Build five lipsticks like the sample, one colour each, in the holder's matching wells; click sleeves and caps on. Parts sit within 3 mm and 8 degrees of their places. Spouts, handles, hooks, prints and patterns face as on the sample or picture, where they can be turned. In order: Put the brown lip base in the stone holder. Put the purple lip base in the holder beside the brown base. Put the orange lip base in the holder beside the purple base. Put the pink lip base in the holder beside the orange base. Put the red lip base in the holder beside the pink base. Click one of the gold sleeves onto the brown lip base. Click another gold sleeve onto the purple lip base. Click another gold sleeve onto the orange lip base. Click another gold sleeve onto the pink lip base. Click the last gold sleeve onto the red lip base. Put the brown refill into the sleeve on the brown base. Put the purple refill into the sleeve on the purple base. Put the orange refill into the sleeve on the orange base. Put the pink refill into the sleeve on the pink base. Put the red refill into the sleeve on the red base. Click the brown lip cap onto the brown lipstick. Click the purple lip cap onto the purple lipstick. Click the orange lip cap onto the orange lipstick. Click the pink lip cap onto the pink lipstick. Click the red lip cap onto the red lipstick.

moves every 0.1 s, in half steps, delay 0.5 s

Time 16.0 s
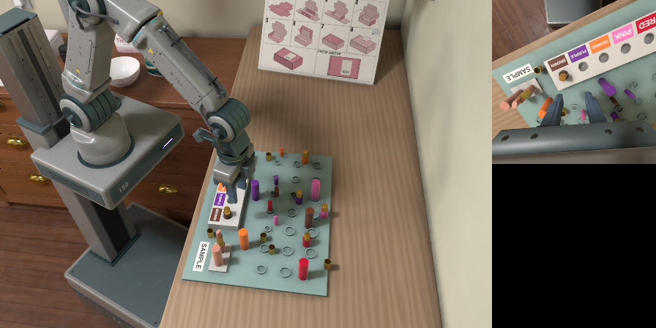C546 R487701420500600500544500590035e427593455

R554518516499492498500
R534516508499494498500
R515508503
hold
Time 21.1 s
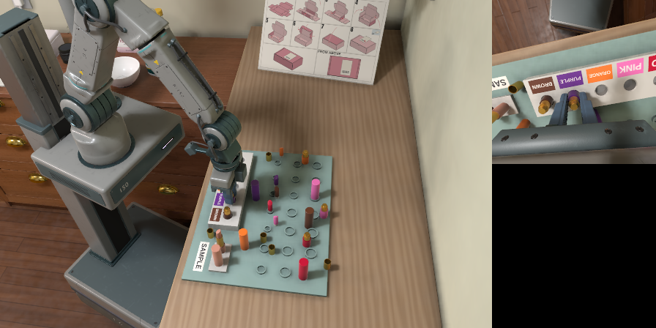C546 R476717428501600500528500596019e425592455

hold
hold
hold
R500496500
R500480500
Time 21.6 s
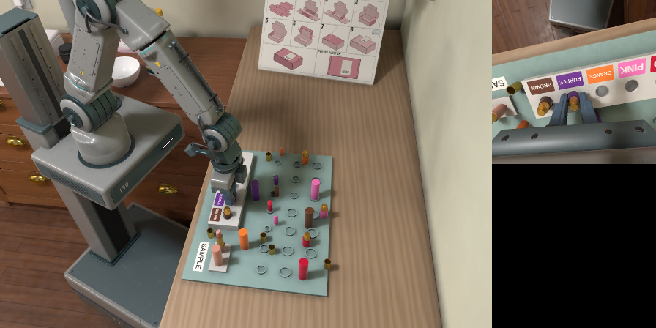C546 R476717428501600500528500596021e425592455

R500458500
R504430503
R512416509
R536428524
R559456541
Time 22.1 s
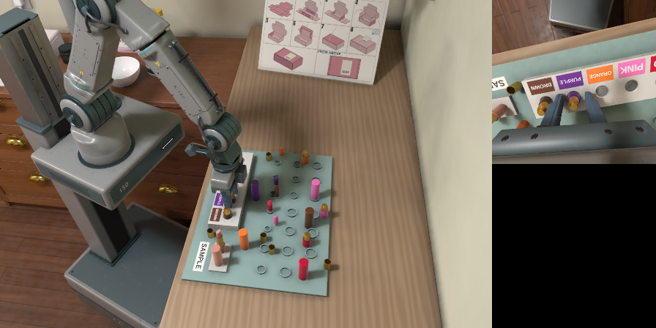C546 R476717428500600500528500596036e424591455

R575488550
R578508555
R580518554
R581520556
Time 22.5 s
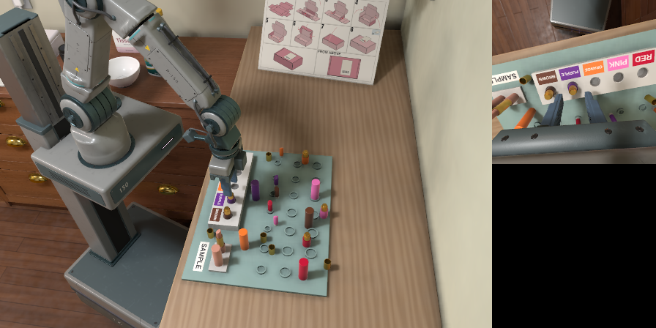C546 R478702430501600500528500596036e417587461

R581520556
R578518555
R578518555
R577520553
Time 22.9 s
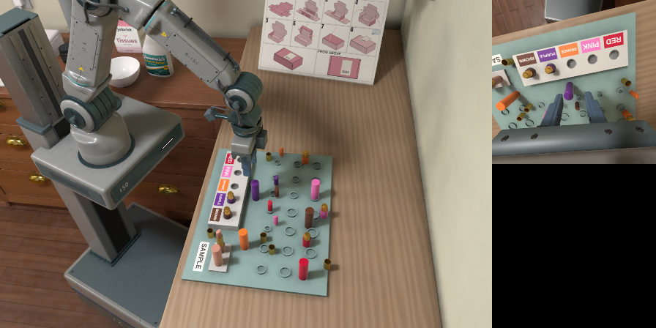C546 R493700441500600500528500596036e426591462

R572520547
R559520541
R541516528502500499500
R526514518
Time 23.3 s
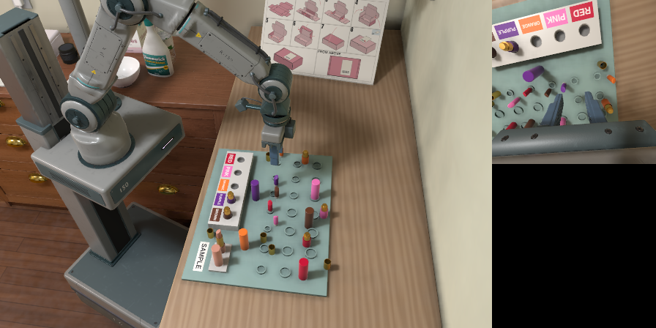C546 R510704453500600500528500596036e439598465

R511508508
R504502503500500500500
hold
hold
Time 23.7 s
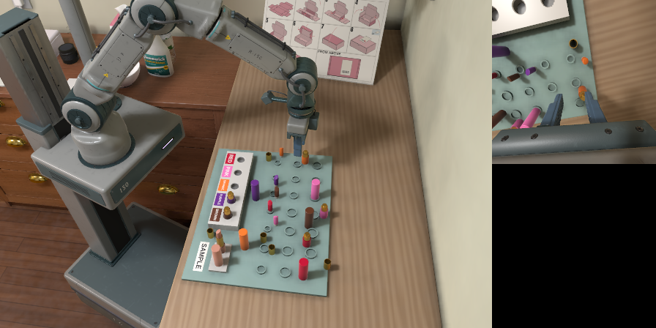C546 R524708463500600500528500596036e449606468

R500516500
R500532500
R499540498
R499538498
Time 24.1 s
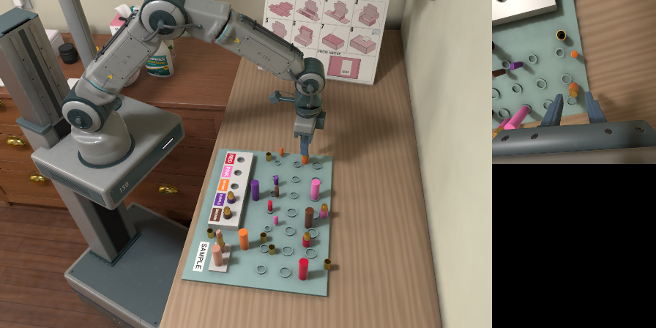C546 R527709464500600500528500596036e450607468

R499528498
R500518500
hold
hold
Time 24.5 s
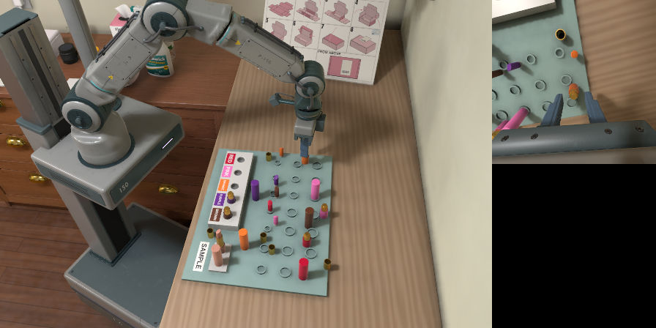C546 R527714464500600500528500596036e452609468

R500500500
hold
R500500500500500500481
hold
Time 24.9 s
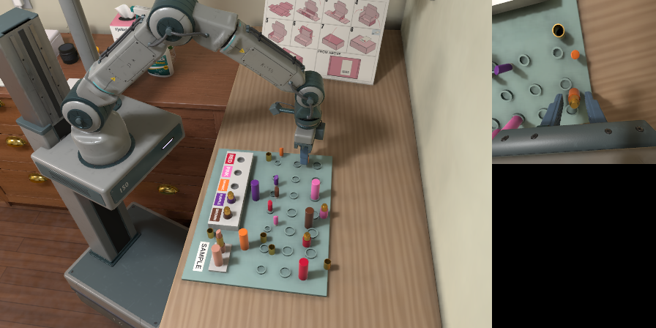C546 R527719464500600500528500596036e454611468

hold
hold
R499496498
R494482497
R482468492
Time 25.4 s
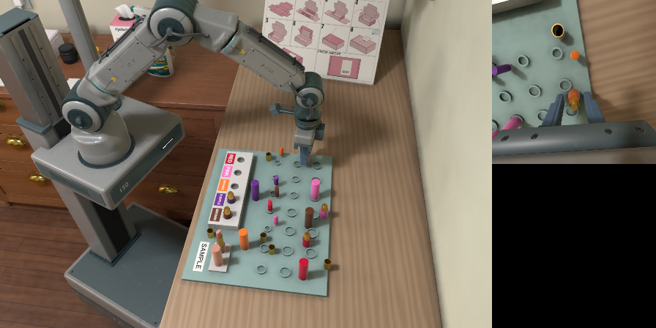C546 R527719464500600500528500596019e454611468

R453464478
R426470465
R411478458
R411484458
R411488458
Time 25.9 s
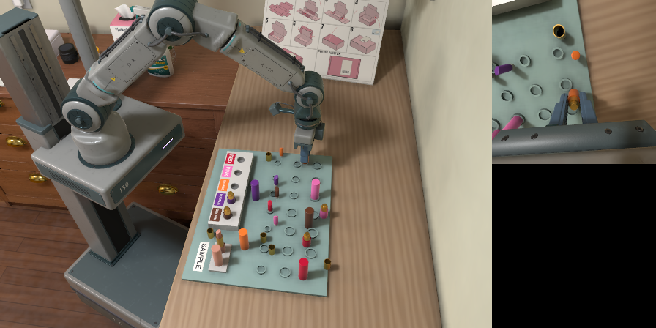C546 R526717464500600500528500596019e452609468

R411490458
R408490457
R411492458
R420498462
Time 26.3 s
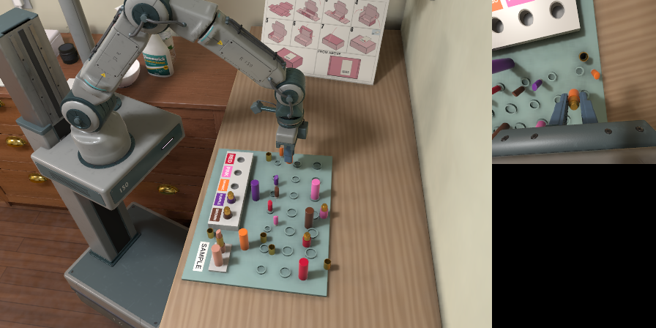C546 R510711456501600500528500596019e439598465

R434506468500500500500
R456512478
R473514488
R488510495498500501500
